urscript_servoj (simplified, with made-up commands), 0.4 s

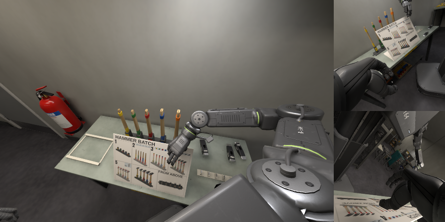R joints 57 76 -80 130 117 -52 -78, 295 -155 275, 0 24 -97, -36 91 22, 38, tips 13 14 105, 20 65 106, 5 65 106, -8 34 55, -18 33 49. L joints 16 90 -44 87 136 -67 -70, 341 443 236, -34 -18 -92, -57 82 4, 23, tips 13 -21 105, 20 -58 105, 5 -57 105, -8 -34 55, -18 -33 49. Torso joints 808. Base. Head -25 44. Camera 126 -34 762, 65 -31 -70, -43 -90 0
right: servoj([0.9938, 1.3206, -1.4028, 2.2746, 2.0467, -0.9140, -1.3700])
right: rq_move(133)
right: set_thumb([0.013, 0.014, 0.105])
right: set_index([0.020, 0.065, 0.106])
right: set_middle([0.005, 0.065, 0.106])
right: set_ring([-0.008, 0.034, 0.055])
right: set_little([-0.018, 0.033, 0.049])
left: servoj([0.2829, 1.5693, -0.7645, 1.5195, 2.3687, -1.1725, -1.2279])
left: rq_move(181)
left: set_thumb([0.013, -0.021, 0.105])
left: set_index([0.020, -0.058, 0.105])
left: set_middle([0.005, -0.057, 0.105])
left: set_ring([-0.008, -0.034, 0.055])
left: set_little([-0.018, -0.033, 0.049])
set_torso([0.808])
set_base([0.000, 0.000, 0.0000])
set_head([-0.4406, 0.7695])

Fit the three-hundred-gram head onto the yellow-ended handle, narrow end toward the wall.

right: servoj([0.8027, 1.4742, -1.5094, 2.3167, 1.9490, -0.9393, -1.7660])
left: servoj([0.2837, 1.5678, -0.7638, 1.5188, 2.3661, -1.1733, -1.2262])
left: set_thumb([0.013, -0.022, 0.105])
set_base([0.000, 0.000, 0.0006])
